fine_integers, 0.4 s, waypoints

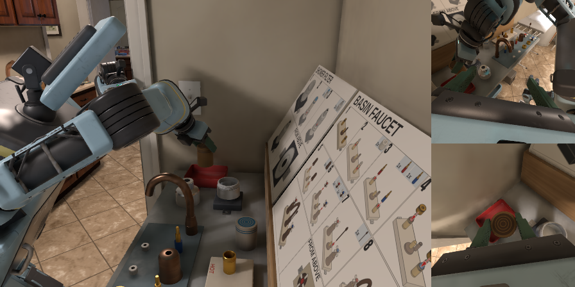R 536 171 146, 48 47 -74, 71 -71 1, 51. L 310 201 260, 34 -80 -50, -94 -31 -14, 110. Camera 469 -788 503, 10 94 -34, 99 -11 -2
53616,17068,14642,-25005,-10417,-9714,5101,30999,20084,26033,18634,-14610,12038,11000

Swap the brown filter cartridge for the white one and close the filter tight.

52154,19973,12674,-24836,-10524,-9641,3447,30992,20093,26035,18631,-14607,12044,11000
